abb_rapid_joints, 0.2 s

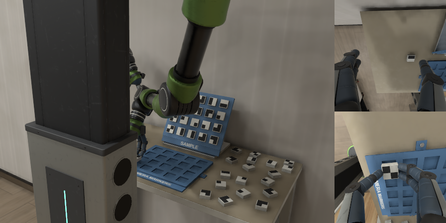R joints -52 20 61 32 -106 55, 322 173 46, 0 0 -100, 100 -2 0, 32, tips 0 -24 145, 12 24 146, -12 24 146. L joints 25 36 54 36 -111 65, 614 400 158, -1 0 -100, -13 -99 0, 126, tips 0 75 145, 12 -74 147, -12 -74 147. Torso joints 775. Base. Camera -629 -540 632, 81 49 -32, 52 -85 3
T_ROB_R: MoveAbsJ [-51.5,20.4,61.0,32.2,-105.7,54.5], vmax, fine, tool0;
T_ROB_R: g_MoveTo 31.5;
T_ROB_R: Set_thumb [0.0,-24.2,144.8];
T_ROB_R: Set_index [11.5,24.4,146.4];
T_ROB_R: Set_middle [-11.5,24.5,146.5];
T_ROB_L: MoveAbsJ [24.6,36.4,54.1,35.5,-110.5,64.9], vmax, fine, tool0;
T_ROB_L: g_MoveTo 126.1;
T_ROB_L: Set_thumb [0.0,75.2,145.4];
T_ROB_L: Set_index [11.5,-74.1,146.5];
T_ROB_L: Set_middle [-11.5,-74.1,146.5];
Set_torso [775.5];
Set_base [0.0,0.0,0.0];

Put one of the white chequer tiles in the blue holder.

T_ROB_R: MoveAbsJ [-51.8,20.3,59.7,31.9,-103.8,54.3], vmax, fine, tool0;
T_ROB_R: g_MoveTo 17.0;
T_ROB_R: Set_thumb [0.0,-16.6,142.6];
T_ROB_R: Set_index [11.5,18.2,144.8];
T_ROB_R: Set_middle [-11.5,17.4,144.8];
Set_base [-0.2,0.0,0.0];
